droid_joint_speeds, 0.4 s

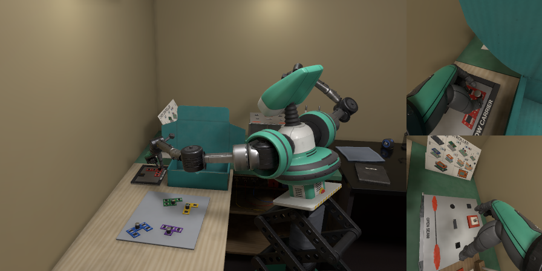R joints 60 100 -1 121 102 -92 30, 401 -356 356, 0 0 -100, 100 0 0, 96, tips 15 -12 123, 21 106 124, 4 106 125, -13 107 122, -28 104 102. L joints 94 37 -84 54 93 -45 13, 747 229 43, -3 -30 -95, -100 9 1, 17, tips 15 -25 125, 15 -69 126, 7 -43 74, -10 -40 66, -21 -39 60. Torso joints 147. Base. Camera -586 1263 828, 65 -68 -34, -72 -70 1

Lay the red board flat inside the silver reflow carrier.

[0.00, 0.00, 0.00, 0.00, 0.00, 0.00, 0.00, 0.00, 0.000, 0.000, 0.000, 0.000, 0.000, 0.000, 0.000, 0.000, 0.000, 0.000, 0.000, 0.000, 0.000, 0.000, 0.000, -0.04, -0.02, 0.01, -0.03, 0.00, 0.03, -0.02, 0.95, 0.000, -0.015, 0.000, 0.003, 0.018, 0.000, 0.000, 0.000, 0.000, 0.000, 0.000, 0.000, 0.000, 0.000, 0.000, 0.000, 0.000, 0.000, 0.000]
